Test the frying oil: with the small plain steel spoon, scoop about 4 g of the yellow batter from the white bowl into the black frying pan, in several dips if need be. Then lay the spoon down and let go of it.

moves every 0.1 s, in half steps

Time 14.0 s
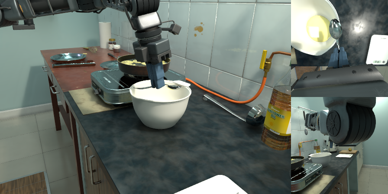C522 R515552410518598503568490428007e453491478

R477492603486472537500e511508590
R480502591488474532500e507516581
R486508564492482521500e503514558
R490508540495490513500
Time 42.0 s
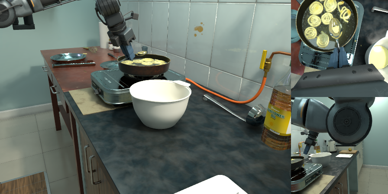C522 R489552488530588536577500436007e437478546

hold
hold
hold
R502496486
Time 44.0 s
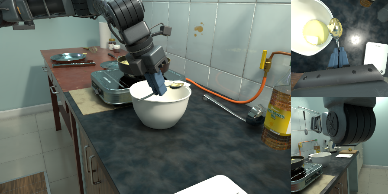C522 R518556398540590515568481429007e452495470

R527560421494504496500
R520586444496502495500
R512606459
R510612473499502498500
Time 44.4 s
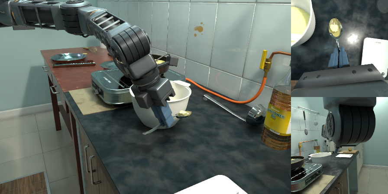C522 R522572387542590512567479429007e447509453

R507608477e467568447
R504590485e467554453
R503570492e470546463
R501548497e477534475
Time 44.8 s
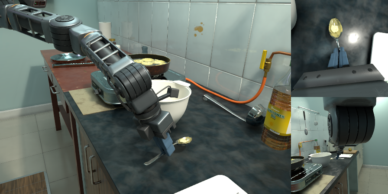C522 R523593383542590511567478429007e441521442

R499532498e484524485
R498514501499500498500e492512493
R498506501
hold
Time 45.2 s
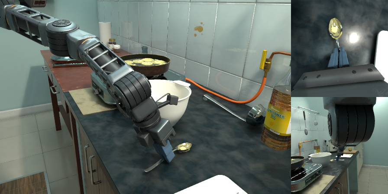C522 R524596383542590511566477429007e438524440

hold
hold
hold
hold
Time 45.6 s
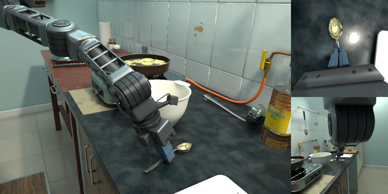C522 R524596383542590511566478429007e438524439

hold
R496502502500500500517
hold
R496492502498500501500
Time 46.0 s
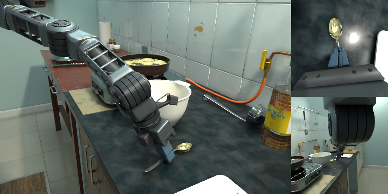C522 R524596383543590511566478429007e438524440

R496480502498500501540
R495454503500500500540
R491428500500500500540
R492408502500500500533
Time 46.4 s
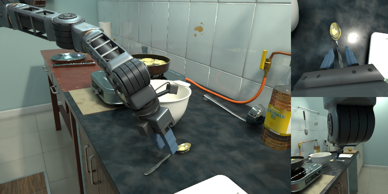C522 R523589383542590511566478429036e442519445

R492398497
R491400495e509442515
R491412495e506448508
R493434499e502462504
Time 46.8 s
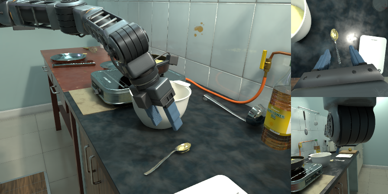C522 R521568382542590511566478428060e445508448

R495458498500500500500
R497480499
R497490499
hold
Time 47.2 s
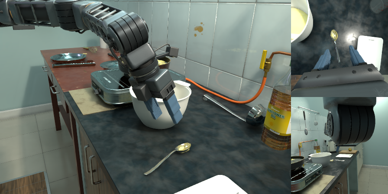C522 R521565382542590511566478428060e445505448

hold
hold
hold
hold
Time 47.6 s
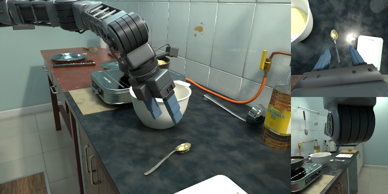C522 R521565382542590511566478428060e445505448

hold
hold
hold
hold
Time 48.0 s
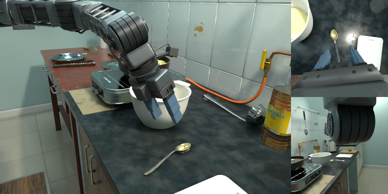C522 R521565382542590511566478428060e445505448

hold
hold
hold
R496496502
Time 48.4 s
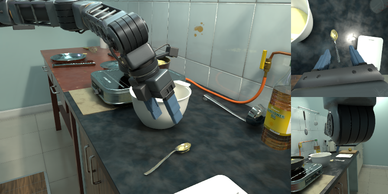C522 R521565382542590511566478428060e445505448

done
